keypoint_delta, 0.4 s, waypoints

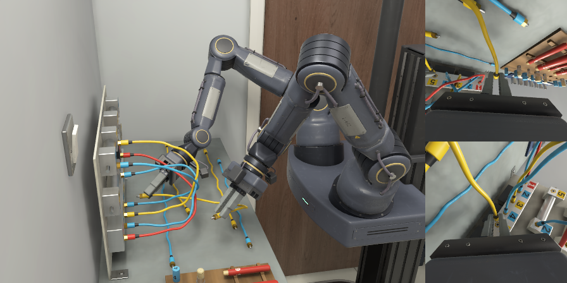R -180 650 1059, -59 42 -68, 11 -80 -59, 11. L 23 620 918, -59 71 -39, 55 0 -84, 11. Base. Camera 727, 0 42 91, 100 0 0

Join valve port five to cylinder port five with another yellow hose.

R489499498501492494498509507 L499498494494501510506501492 B501500500
